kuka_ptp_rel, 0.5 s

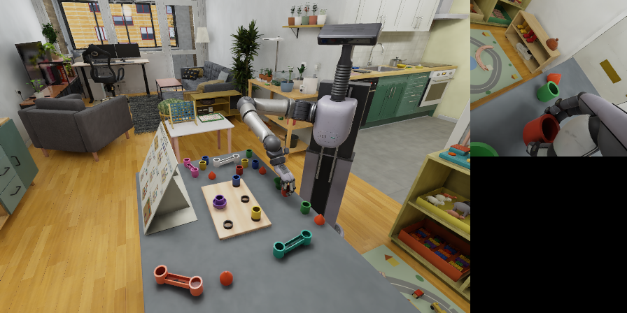R joints 106 59 61 118 -84 -37 -8, 430 -88 54, 0 0 -100, 47 88 0, 27, tips 13 19 104, 20 59 105, 4 58 105, -8 34 51. Torso joints 725. Base. Camera 1173 123 636, -74 -46 -49, -52 85 0

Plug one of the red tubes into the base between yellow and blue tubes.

PTP_REL {A1 -1.26, A2 1.99, A3 4.00, A4 -17.67, A5 12.89, A6 -7.08, A7 -16.90}
GRIP(12.1)
SET_thumb({thumb_x -1.1, thumb_y 0.3, thumb_z 0.0})
SET_ring({ring_x 0.0, ring_y 0.5, ring_z -2.8})
SET_torso({t1 -1.5})
